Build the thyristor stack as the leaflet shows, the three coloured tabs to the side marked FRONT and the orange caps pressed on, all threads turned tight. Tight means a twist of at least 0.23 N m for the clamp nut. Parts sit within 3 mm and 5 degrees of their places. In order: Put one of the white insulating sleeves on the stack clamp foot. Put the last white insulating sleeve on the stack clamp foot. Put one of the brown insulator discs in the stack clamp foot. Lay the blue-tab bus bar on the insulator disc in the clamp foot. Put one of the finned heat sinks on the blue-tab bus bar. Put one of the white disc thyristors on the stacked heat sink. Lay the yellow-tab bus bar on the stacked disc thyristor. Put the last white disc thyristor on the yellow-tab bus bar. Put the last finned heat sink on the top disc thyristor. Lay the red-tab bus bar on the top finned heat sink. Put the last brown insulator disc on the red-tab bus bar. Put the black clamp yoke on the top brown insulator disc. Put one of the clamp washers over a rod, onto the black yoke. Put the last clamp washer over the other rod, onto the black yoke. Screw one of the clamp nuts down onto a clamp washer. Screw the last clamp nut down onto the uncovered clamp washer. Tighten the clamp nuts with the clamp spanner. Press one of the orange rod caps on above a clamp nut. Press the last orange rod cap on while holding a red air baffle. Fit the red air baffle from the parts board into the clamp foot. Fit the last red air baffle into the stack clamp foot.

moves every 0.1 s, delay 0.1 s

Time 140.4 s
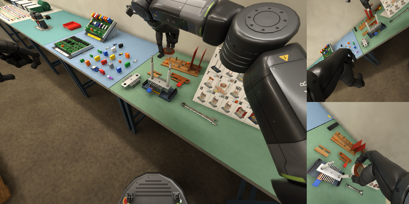C552 R516570379514598490561499579042t515519624i524573625m507578625r490543556l478542551e550526306 L403558322500600500443500418030t516484607i516422608m506456574r490460566l479461559e366542237 E500548

R493508503
R500506500
R501502499500499500500
Rt501518496m499487496
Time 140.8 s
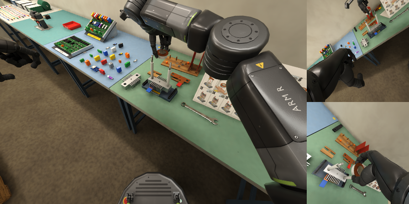C552 R511574381514599491559499581042t515519624i524573625m507578625r490543556l478542551e544530306 L404558322500600500443500418030t516484607i516422608m506456574r490460566l479461559e366542237 E500548

hold
hold
hold
hold
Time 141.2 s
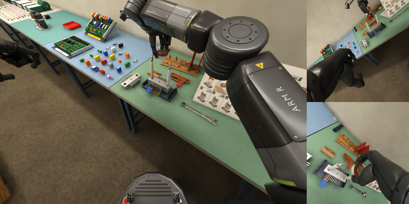C552 R511574381515598491558499581041t515519624i524573625m506578625r490543556l478542551e544530306 L403558322500600500443500418030t516484607i516422608m506456574r490460566l479461559e366542237 E500548

hold
R502498498
R503497497
R503497497
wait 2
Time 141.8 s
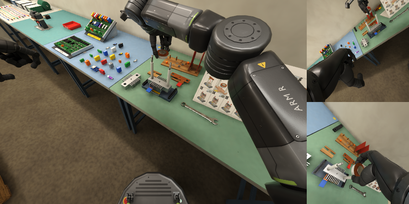C552 R511573381515598491558499581041t515519624i524573625m506578625r490543556l478542551e545530306 L403558322500600500443500418030t516484607i516422608m506456574r490460566l479461559e366542237 E500548

R499507499501501500500
R497517499502501499500e496516503
R497530499
R499538499
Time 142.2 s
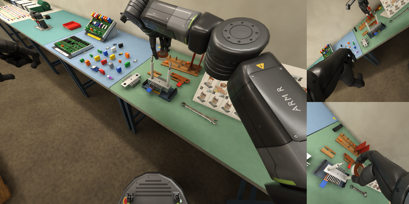C552 R511576381515599492559498581041t515519624i524573625m506578625r490543556l478542551e544532307 L403558322500600500443500418030t516484607i516422608m506456574r490460566l479461559e366542237 E500548

R501543499501500500500e503529504
R501545499e502532503
R501544499
R501542499
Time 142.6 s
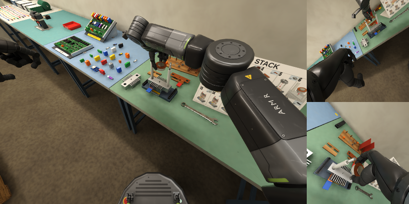C552 R510592381515599493559497581041t515519624i524573625m506578625r490543556l478542551e546543309 L404558322500600500443500418030t516484607i516422608m506456574r490460566l479461559e366542237 E500548

R501535499
R501527498
R501518499e497516498
R501511499e497514499
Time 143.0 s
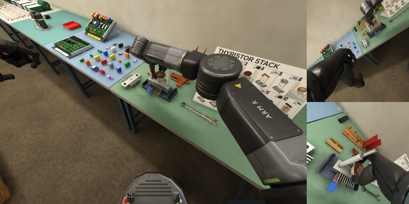C552 R510607381516599493559497581041t515519624i524573625m506578625r490543556l478542551e545551309 L403558322500600500443500418030t516484607i516422608m506456574r490460566l479461559e366542237 E500548

R501506499
hold
hold
hold
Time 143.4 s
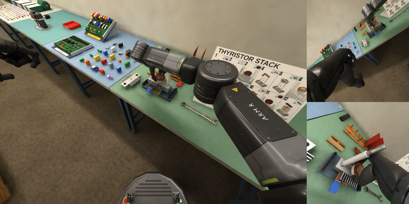C552 R510610381515599493559497581041t515519624i524573625m506578625r490543556l478542551e545554308 L403558322500600500443500418030t516484607i516422608m506456574r490460566l479461559e366542237 E500548

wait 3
R501502499
R500506499
R500509498
R500507499499500499500
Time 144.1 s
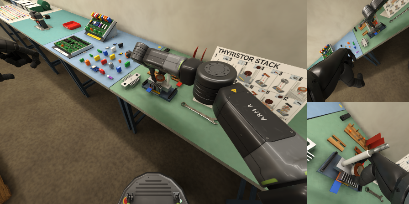C552 R510612381515599493559497580041t515519624i524573625m506578625r490543556l478542551e545555308 L403558322500600500443500418030t516484607i516422608m506456574r490460566l479461559e366542237 E500548

R500504499
hold
hold
hold
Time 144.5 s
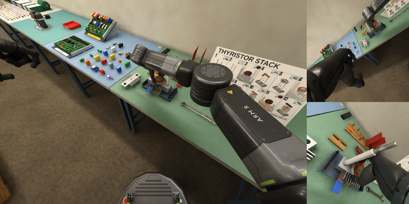C552 R510614381516598492559497581041t515519624i524573625m506578625r490543556l478542551e543556308 L404558322500600500443500418030t516484607i516422608m506456574r490460566l479461559e366542237 E500548

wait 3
R502499499t500509499i500498500m500493499
Rt500501500i500501500m500499500
Rt500499500m500501500
Rt500499500i500502500m500502500
Rt500499500i500502500m500502500
Rt500498500i500503500m500503500
Rt500491500i500510500m500508500r500498504l501498502
Rt499486500i500514500m500510500l501498503
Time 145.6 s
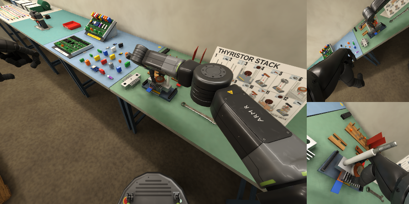C552 R510614381516598492559497581047t516515624i524575625m506581625r490543556l478542551e543556308 L404558322500600500443500418030t516484607i516422608m506456574r490460566l479461559e366542237 E500548

Rt499489500m500507500r500498507l501498506
Rt500495500r500500504l500499505
Rr500500504l500499503
Rl500500502
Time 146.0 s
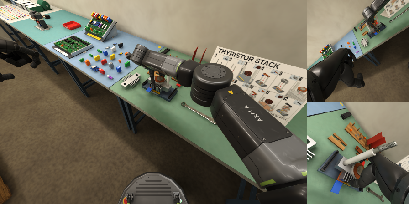C552 R510614381516598492559497581071t515503624i524589625m506590625r490541562l479539556e543556308 L404558322500600500443500418030t516484607i516422608m506456574r490460566l479461559e366542237 E500548

R501494498r500500502l500500502
R502486497
R504473497r500499502
R505461497
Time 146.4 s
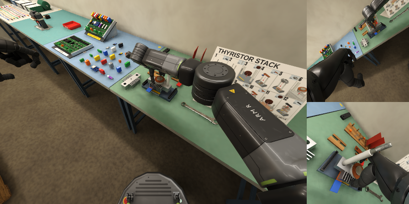C552 R510612381516598492559497581070t515504624i524589625m506590625r490541565l478539559e544555308 L404558322500600500443500418030t516484607i516422608m506456574r490460566l479461559e366542237 E500548

R504451497
R503446497
R501443498
R501444499
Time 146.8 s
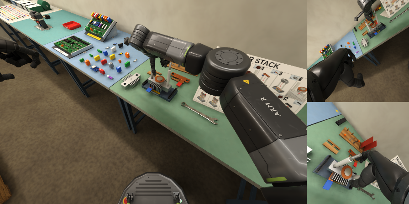C552 R511591380516598492559497581070t515504624i524589625m506590625r490540566l478539559e547543309 L403558322500600500443500418030t516484607i516422608m506456574r490460566l479461559e366542237 E500548

R501452499
R501461498
R501473498
R501480499
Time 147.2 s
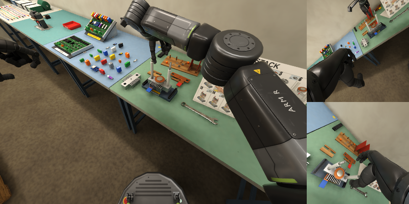C552 R511577380516598492559497581070t515504624i524589625m506590625r490540566l478539559e546536308 L403558322500600500443500418030t516484607i516422608m506456574r490460566l479461559e366542237 E500548

R501489499
R501494499
hold
hold
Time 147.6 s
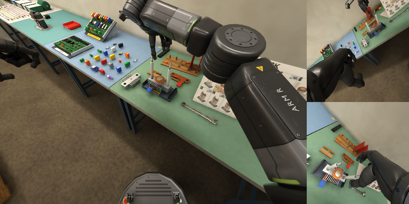C552 R511573380516598492559497581070t515504624i524589625m506590625r490540566l478539559e545533307 L404558322500600500443500418030t516484607i516422608m506456574r490460566l479461559e366542237 E500548

Lt500500501i500499502m500500501
Lt501504508i500493510m499499512
Lt503513515i502483516m499491532
Lt498522515i504475513m499462547
Lt499522509i506481507m501441539
Lt499516502i506491501m501454520
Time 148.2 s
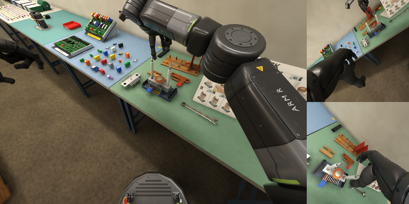C552 R511573380516598492559497581070t515504624i524589625m506590625r490540566l478539559e545533307 L404558322500600500443500418055t518496621i517405623m505448606r490460566l479461559e366542237 E500548

Lt500508499m501472502
Lt499503499i502499500m501488499
hold
Lt499501500
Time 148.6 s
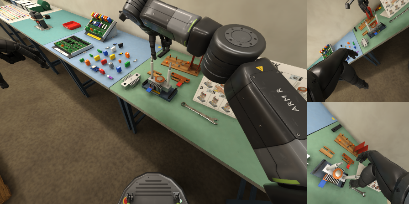C552 R511573380516598492559497581070t515504624i524589625m506590625r490540566l478539559e545533307 L404558322500600500443500418096t516512623i523394624m506396625r490460566l479461559e366542237 E500548

hold
hold
R510497494501498501500t500501500m501499500
R520495488501496501500
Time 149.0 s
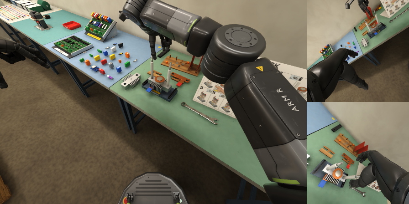C552 R511573380516598492559497581070t515504624i524589625m506590625r490540566l478539559e545533307 L403558322500600500443500418096t515513623i524394624m507394625r490460566l479461559e366542237 E500548

R534493480500494502500e558499504
R542493473500493502500
R548492469500491503500
R550491468500491503500
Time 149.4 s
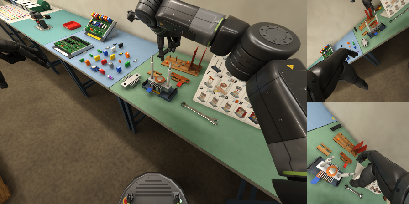C552 R524571373515599494552497585069t515504624i524589625m507589625r490540566l478539559e572533308 L404558322500600500443500418096t515512623i524394624m507394625r490460566l479461559e366542237 E500548

R550490468500490503500
R551491467500490503500
R551492468500490503500
R551491468499491503500
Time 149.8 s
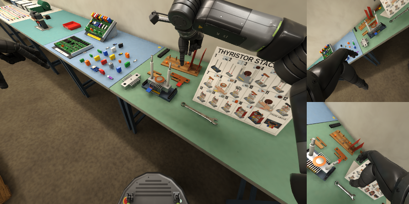C552 R540568362512599497542498591069t515504624i524589625m507589625r490540566l478539559e592533302 L403558322500600500443500418096t515512623i524394624m507394625r490460566l479461559e366542237 E500548

R550491468499491503500
R550491468500491503500
R550491468500490503500
R551491468500490503500
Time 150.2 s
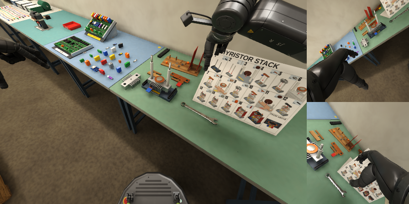C552 R560565349508600498529499596069t515504624i524589625m507589625r490540566l478539559e618535283 L403558322500600500443500418096t515512623i524394624m507394625r490460566l479461559e366542237 E500548

R550491469500491502500
R551492469500491502500
R550492469500490503500
R551492468500490503500
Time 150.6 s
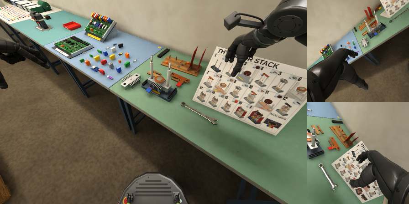C552 R579562338505600500517500599069t515504624i524589625m507589625r490540566l478539559e633539263 L403558322500600500443500418096t515512623i524394624m507394625r490460566l479461559e366542238 E500548

R548492470500491503500
R544492472500492502500
R537493478500493502500
R529495483500495502500
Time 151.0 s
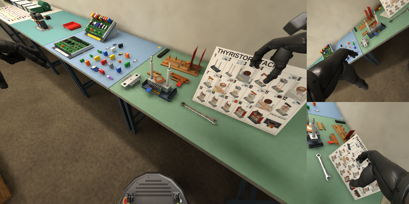C552 R595560328502600500506500600069t515504624i524589625m507589625r490540566l478539559e638543247 L403558322500600500443500418096t515512623i524394624m507394625r490460566l479461559e366542238 E500548

R519497489499496501500
R512498493
R506498497500499500500
hold
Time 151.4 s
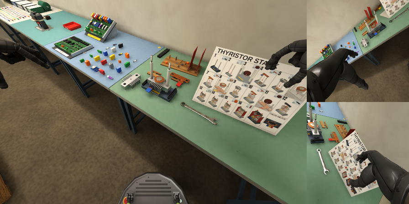C552 R603558322500600500500500600069t515504624i524589625m507589625r490540566l478539559e640544238 L403558322500600500443500418096t515512623i524394624m507394625r490460566l479461559e366542238 E500548

hold
hold
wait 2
R499501501
R499501502
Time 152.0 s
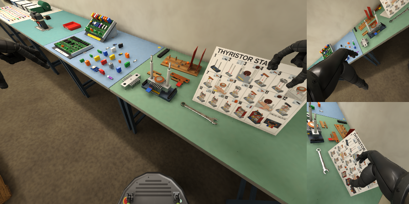C552 R604558322500600501501499600069t515504624i524589625m507589625r490540566l478539559e640545237 L403558322500600500443500418096t515512623i524394624m507394625r490460566l479461559e366542238 E500548

hold
hold
hold
B501500499
B502502495
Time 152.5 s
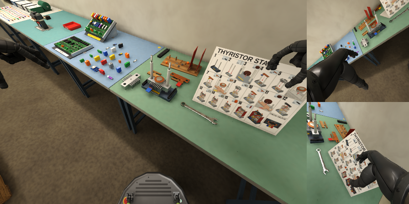C552 R604558323500600500501500600069t515504624i524589625m507589625r490540566l478539559e640545238 L403558322500600500443500418096t515512623i524394624m507394625r490460566l479461559e366542238 E500548

B505504488
B508506479
B511508471
R499500502 L500500502499500500500 B514510462
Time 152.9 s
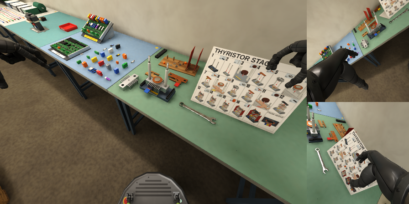C552 R603558323500600501500499600069t515504624i524589625m507589625r490540566l478539559e639545237 L403557323500600501443500418096t515512623i524394624m507394625r490460566l479461559e365542241 E500548

L500500502 B517512455
B520514448
B522515443
B525517436
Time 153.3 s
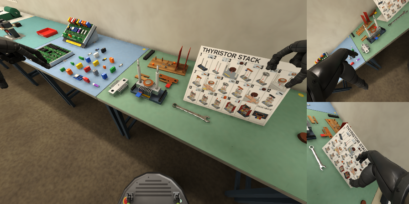C552 R603558323500600501501499600069t515504624i524589625m507589625r490540566l478539559e640545238 L403557323500600500443500418096t515512623i524394624m507394625r490460566l479461559e366542238 E500548

B527518431
B529519427
B531520422
B531521419
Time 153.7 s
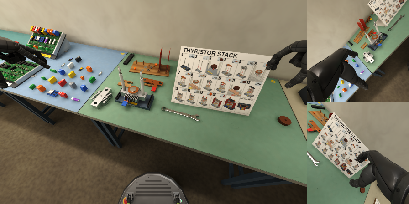C552 R603558323500600501501499600069t515504624i524589625m507589625r490540566l478539559e640545238 L403557323500600500443500418096t515512623i524394624m507394625r490460566l479461559e366542239 E500548

B533522415
B534522413
L500500501 B534522414
B533522414
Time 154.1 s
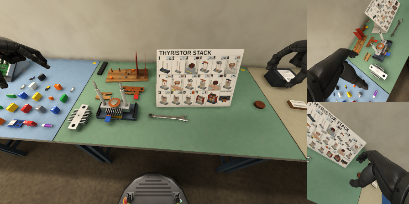C552 R603558323500600501501499600069t515504624i524589625m507589625r490540566l478539559e640545238 L403557323500600500443500418096t515512623i524394624m507394625r490460566l479461559e366542239 E500548

B534522414
B533521415
B532521418
B531521420
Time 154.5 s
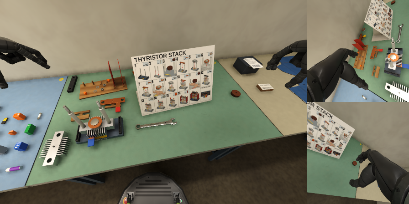C552 R604558323500600501501499600069t515504624i524589625m507589625r490540566l478539559e640545238 L403558322500600500443500418096t515512623i524394624m507394625r490460566l479461559e366542238 E500548

B530520424
B528519428
B526517435
B523516441
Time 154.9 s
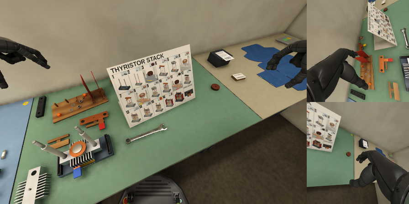C552 R603558322500600500501500600069t515504624i524589625m507589625r490540566l478539559e640545235 L403558322500600500443500418096t515512623i524394624m507394625r490460566l479461559e366542242 E500548

B521514446
B518512453
B515510460
B512509467
